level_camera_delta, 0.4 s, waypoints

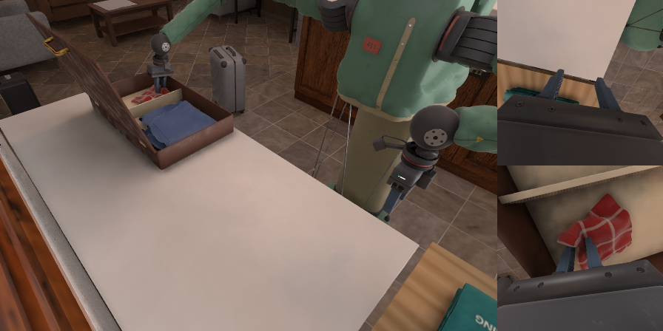R -410 695 1297, -16 98 -15, -68 -22 -69, 21. L 362 546 483, -5 100 -5, 73 7 68, 59. Base. Camera 736, 1 67 74, 100 -1 0

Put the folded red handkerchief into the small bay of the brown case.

R507494508508500491503 L500500500501500499500 B500500500
